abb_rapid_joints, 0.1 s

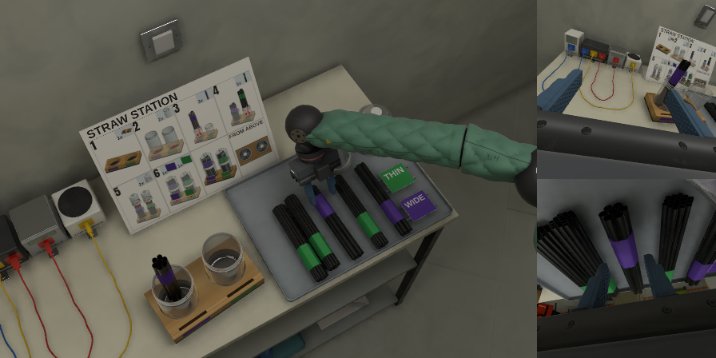R joints 105 34 -116 74 -57 97 40, 868 -258 69, -42 4 -91, -10 -99 1, 46. L joints 36 97 -36 139 10 -33 -88, 656 419 244, 97 -19 -12, -18 -98 8, 110. Torso joints 463. Base. Camera 379 234 1407, 39 -27 -88, -59 -81 -2
T_ROB_R: MoveAbsJ [105.2,34.1,-115.7,73.5,-57.2,96.7,39.7], vmax, fine, tool0;
T_ROB_R: g_MoveTo 45.5;
T_ROB_L: MoveAbsJ [35.9,97.5,-35.7,139.3,9.7,-33.4,-87.5], vmax, fine, tool0;
T_ROB_L: g_MoveTo 110.0;
Set_torso [463.1];
Set_base [0.0,0.0,0.0];

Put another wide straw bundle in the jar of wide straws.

T_ROB_R: MoveAbsJ [104.9,33.9,-116.7,73.5,-57.0,95.5,39.3], vmax, fine, tool0;
T_ROB_L: MoveAbsJ [35.8,97.5,-35.7,139.3,9.8,-33.4,-87.6], vmax, fine, tool0;
Set_base [-0.1,0.2,0.0];
